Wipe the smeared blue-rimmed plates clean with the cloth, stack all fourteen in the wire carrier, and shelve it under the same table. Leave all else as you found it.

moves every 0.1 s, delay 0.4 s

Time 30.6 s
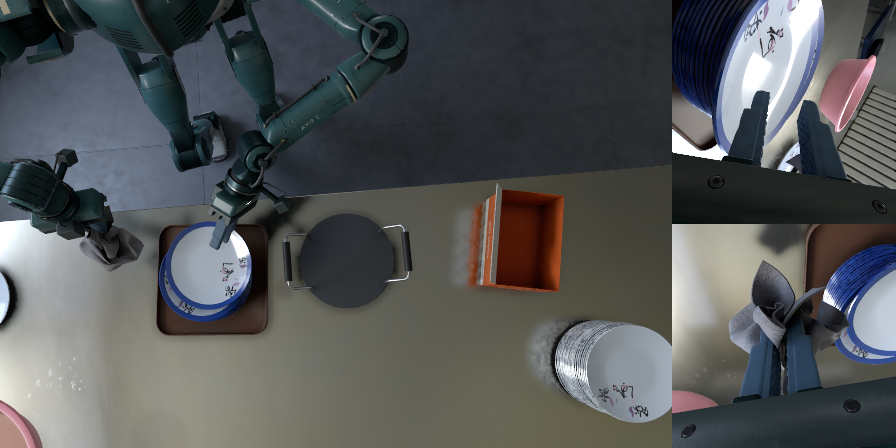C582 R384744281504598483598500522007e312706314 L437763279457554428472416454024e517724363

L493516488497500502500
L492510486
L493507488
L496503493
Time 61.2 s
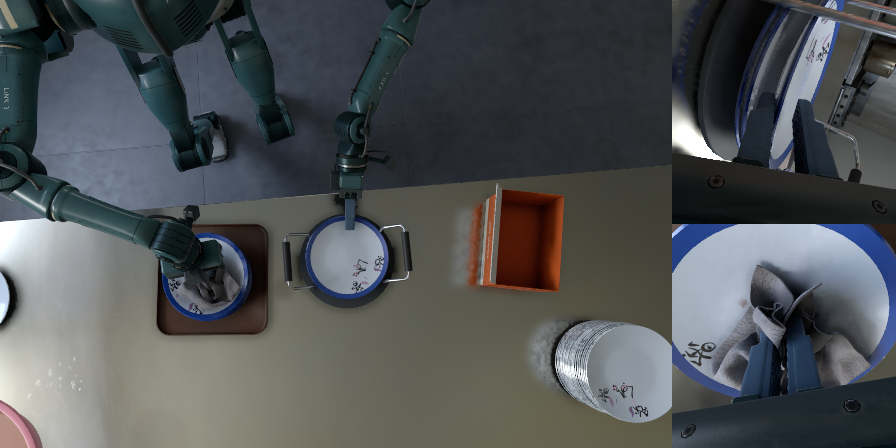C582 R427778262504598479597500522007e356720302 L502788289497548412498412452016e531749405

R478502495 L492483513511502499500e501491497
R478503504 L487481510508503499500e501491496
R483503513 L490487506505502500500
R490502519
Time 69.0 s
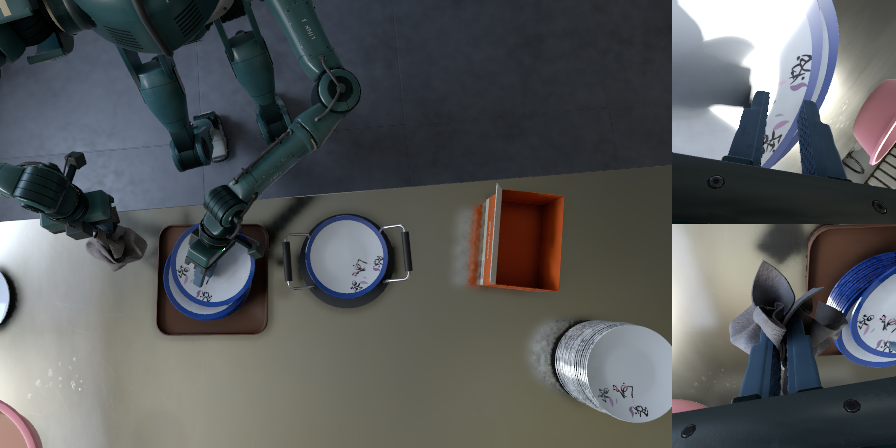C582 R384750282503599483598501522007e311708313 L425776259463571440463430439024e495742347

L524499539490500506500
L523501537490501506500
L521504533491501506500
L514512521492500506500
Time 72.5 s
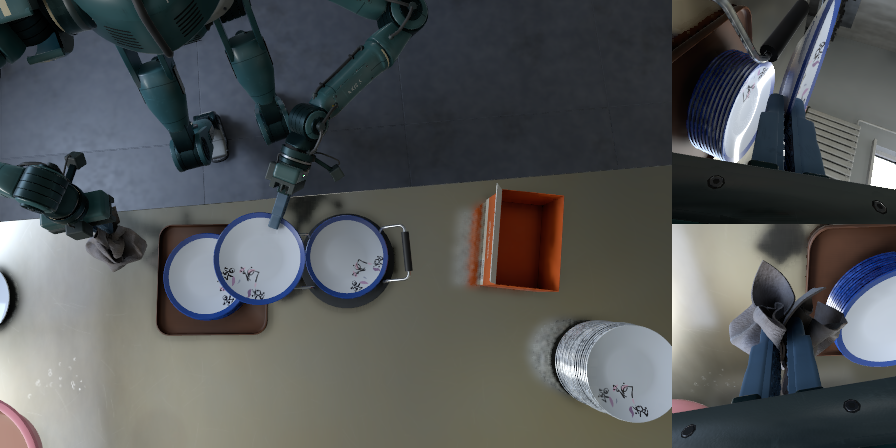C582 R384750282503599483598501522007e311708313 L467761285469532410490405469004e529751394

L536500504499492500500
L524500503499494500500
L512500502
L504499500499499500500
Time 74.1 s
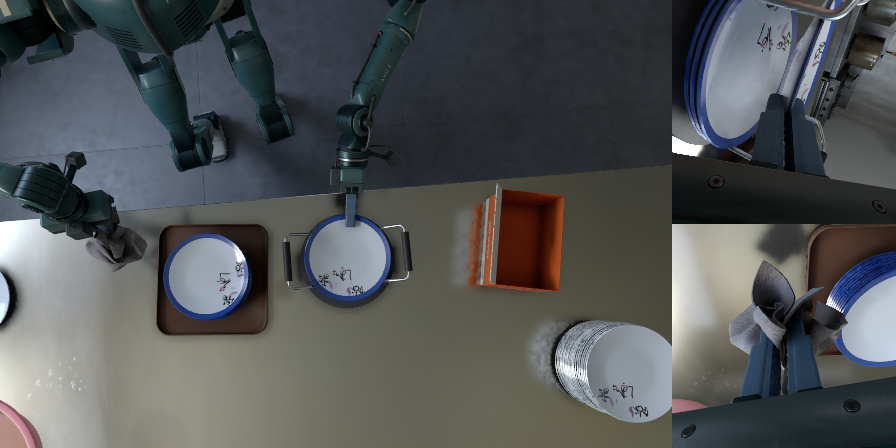C582 R384750282503599483598501522007e312708313 L502779288497543410498409457004e531750407

hold
hold
hold
L500501507507500500500
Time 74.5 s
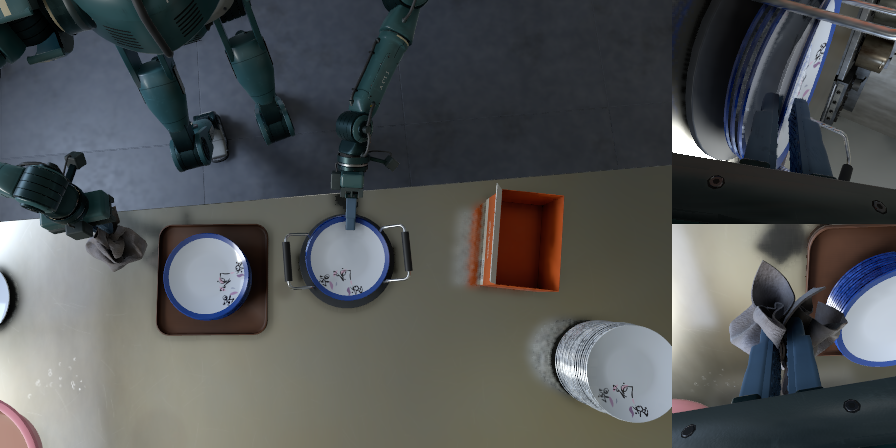C582 R384750282503599483598501522007e312708313 L502787288497544410498410456015e530753407

L500502513514500499500
R500500500 L501501515516500499500
L500501514517500499508
L500497515517500499500
L498489515514501500500
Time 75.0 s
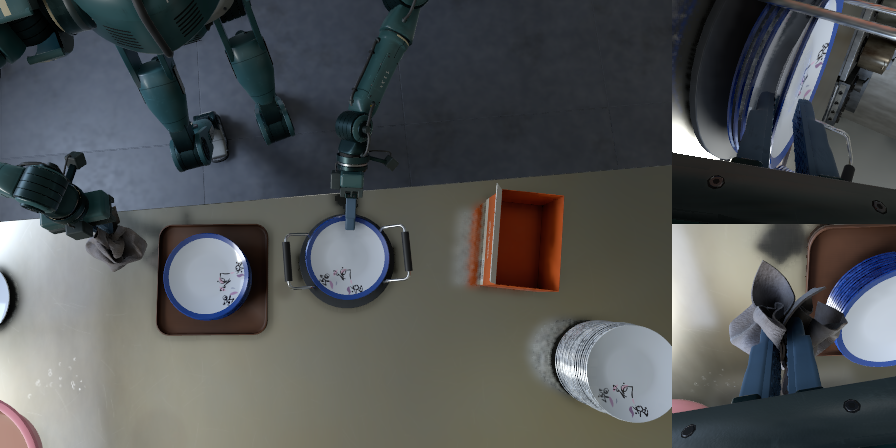C582 R384750282503599483598501522007e311708313 L502787290497547412498412453017e531751407

L489482514511503500500
L477477510508505499500e501490490
L463477504504508499500e499493483
L455480498500510500500
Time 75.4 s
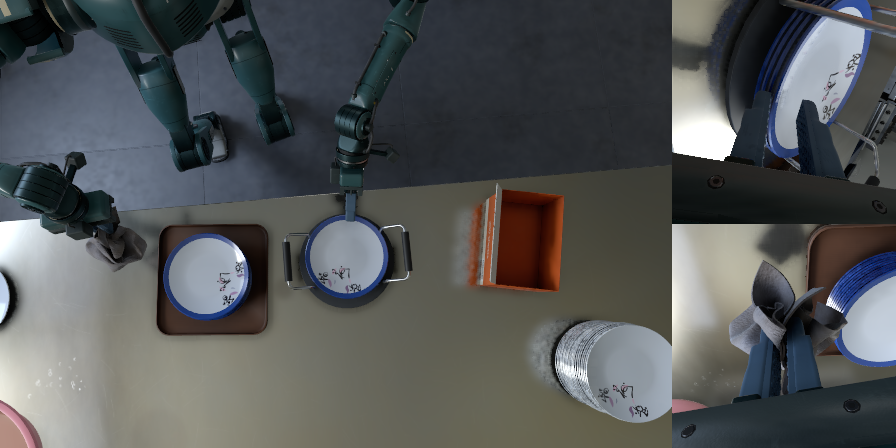C582 R384750282503599483598501522007e312708313 L502786296498568426497426433025e533745405

L451482494499510501500
L452482489499510500500
L454482482499510500500
L457483475500509500500
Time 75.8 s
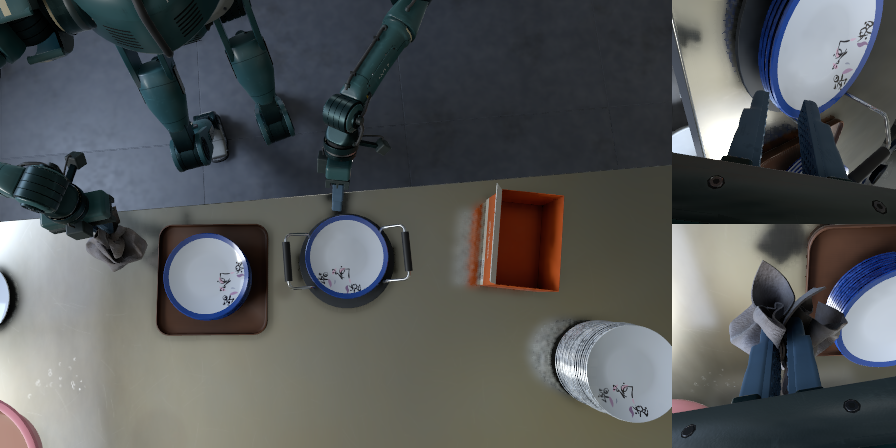C582 R384750282503599483598501522007e312708313 L493777300493576435491435425025e533740401

L461485469500508500500
L465486465499508501500
L467486463499508501500
L468486462499507500500
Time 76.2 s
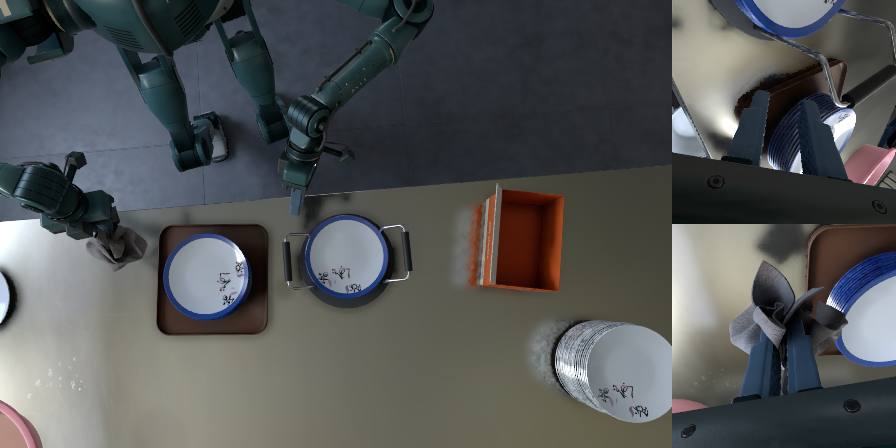C582 R384750282503599483598501522007e312708313 L472769295483575436480434428025e529742386

L468487463500507500500
L468487463500507500500
L470487464499507500500
L473488467499506500500
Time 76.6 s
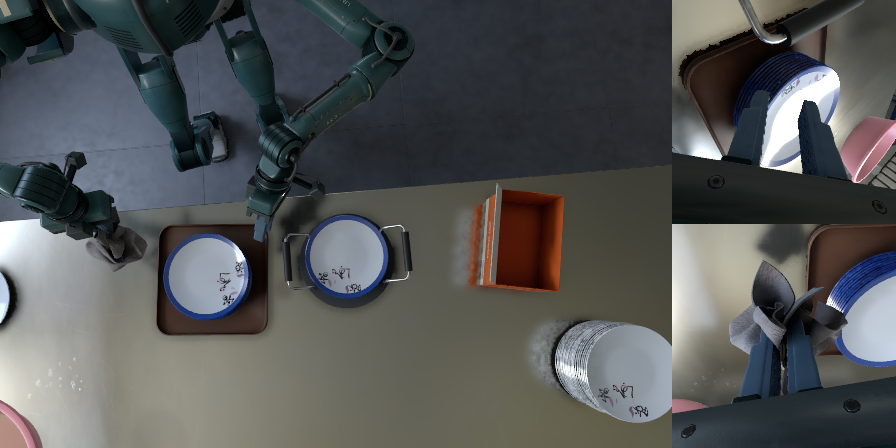C582 R384750282503599483598501522007e312708313 L456763280475575438472433431025e518741367

L479491475499505501500
L487494484
L495497492499501500500e494494496
hold
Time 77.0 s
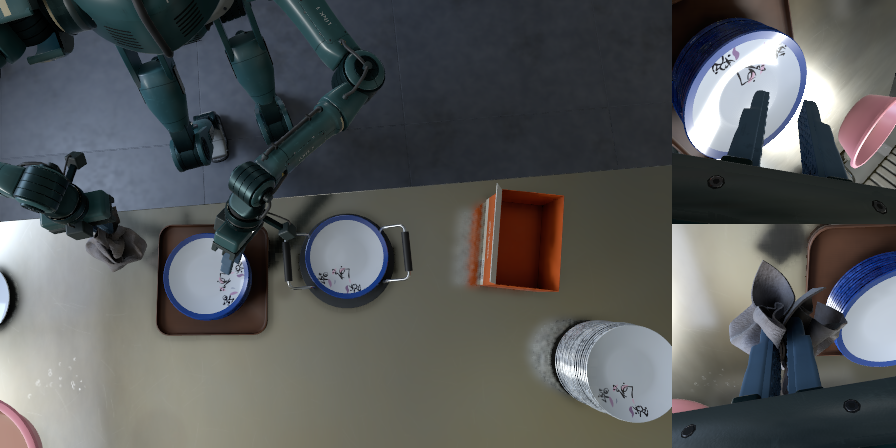C582 R384750282503599483598501522007e312708313 L442758263468575442464434434025e504737352

L501500500
hold
hold
hold
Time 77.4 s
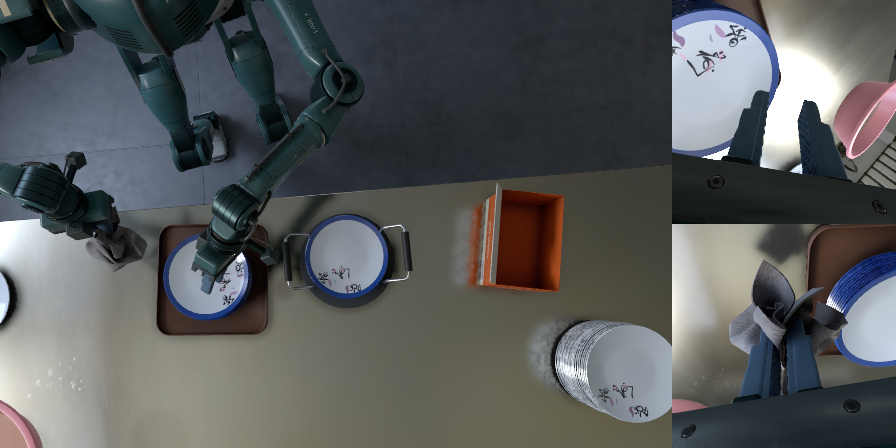C582 R384750282503599483598501522007e312708313 L436755255465574443461433437025e495734346

hold
L495506498
L488514496
L480523494499500501500
L475529493
L473533492
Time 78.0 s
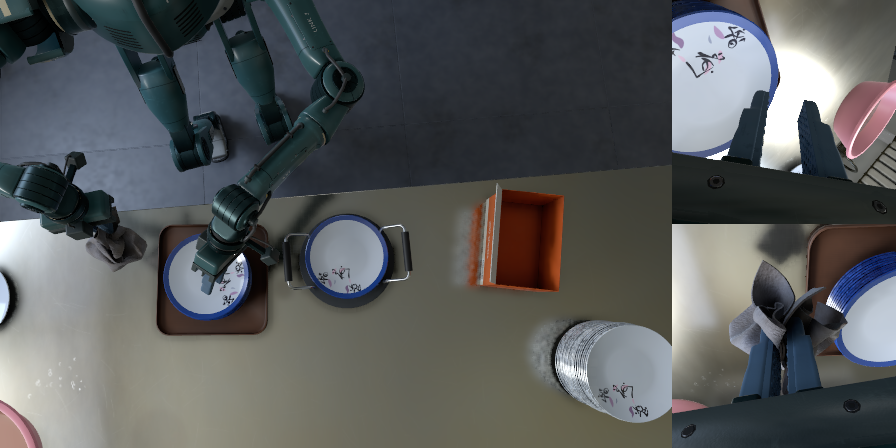C582 R384750282503599483598501522007e312708313 L436755255465574443461433437025e496734346

L474533492499500501500
L483531495
L493527498
L498520499
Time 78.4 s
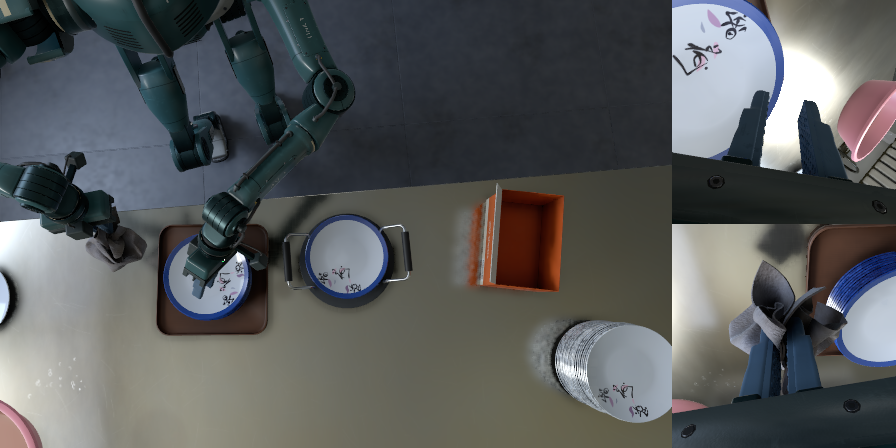C582 R384750282503599483598501521007e312708313 L429762253464573442462432437025e490738344

L500514500
L503507505
L506505511
L509505513
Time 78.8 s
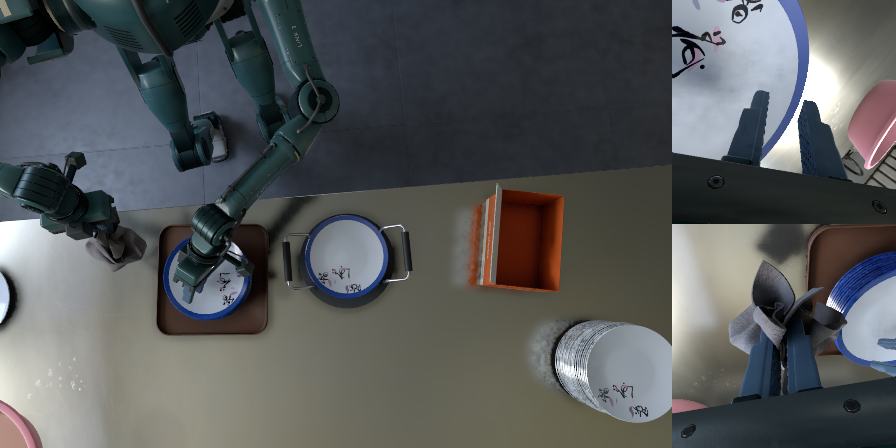C582 R384750282503599483598501522007e312708313 L420778251464573442462431438025e484745343

L510506514
L510506514
L510505513
L508497510501499499500
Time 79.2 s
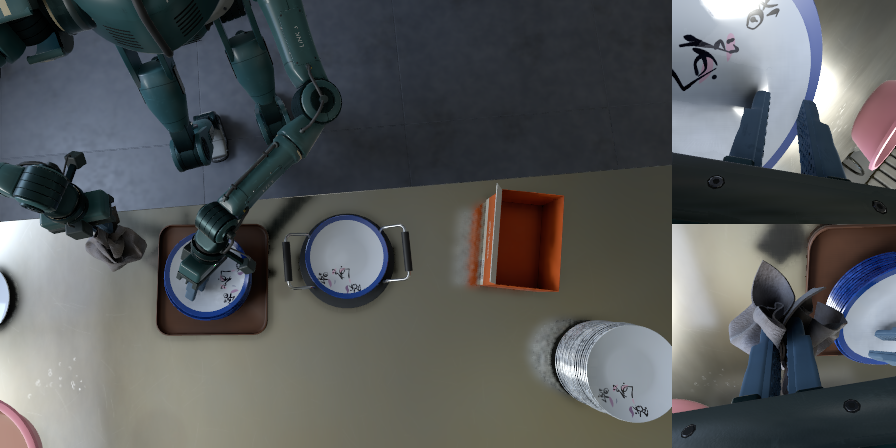C582 R384750282503599483598501522007e312708313 L421780253463572441462430439023e486747344

L507487509500499500500
L508477513497500502500
L513474520494500503500e528495516
L521483531492500505500
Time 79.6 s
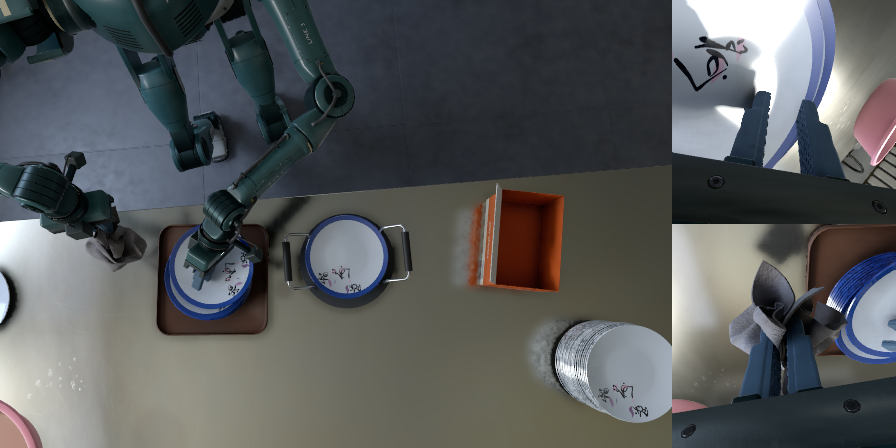C582 R384750282503599483598500522007e312708313 L424780258463571440463430439023e492748347

L526494539490501507500
L528499543489501507500
L526501543489500507500
L521509534489500507500
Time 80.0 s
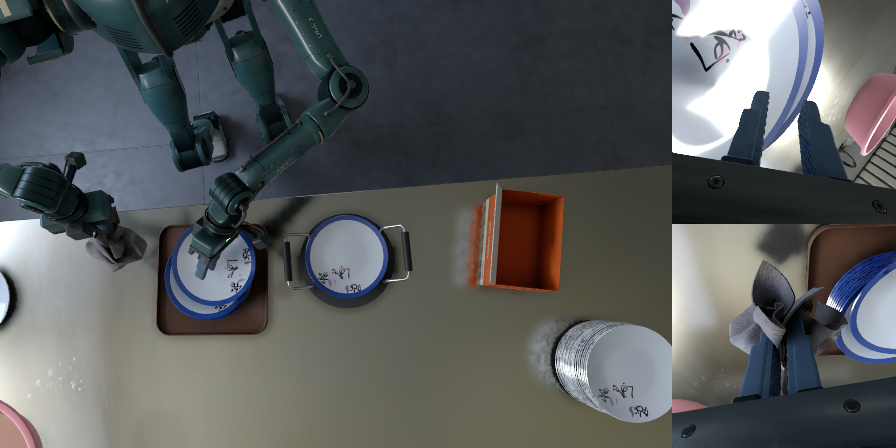C582 R384750282503599483598500522007e312708313 L428771264462568437465426442025e500747352

L513517521490500506500
L503520505493500504500
L495520493496500503500
L491515487
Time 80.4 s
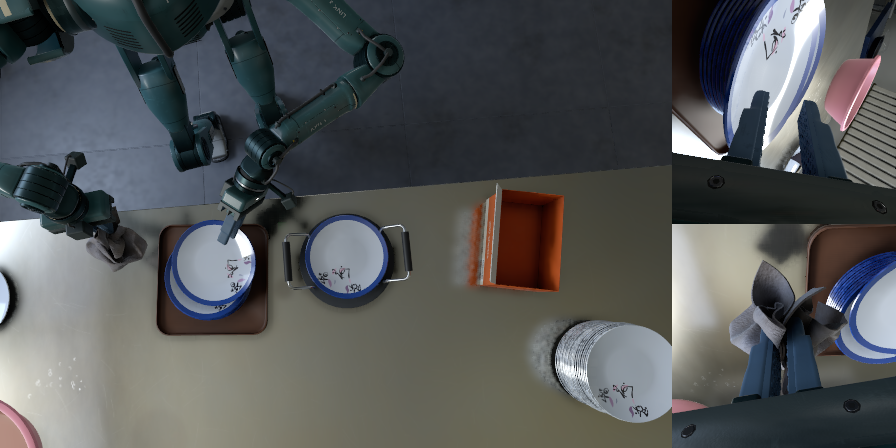C582 R384750282503599483598500522007e312708313 L440770282456552427473415455025e518753372

L492510487
L495504492
hold
hold
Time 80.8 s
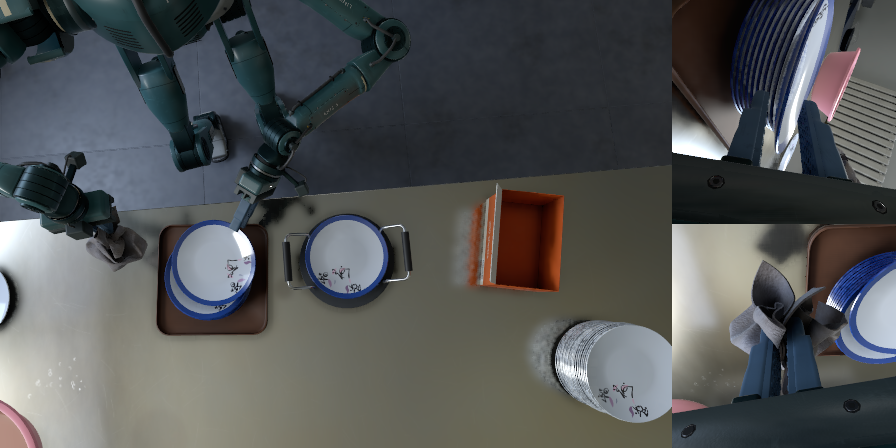C582 R384750282503599483598501521007e312708313 L442777286453541422479409465025e520761382

L501500500500500500476
hold
hold
hold
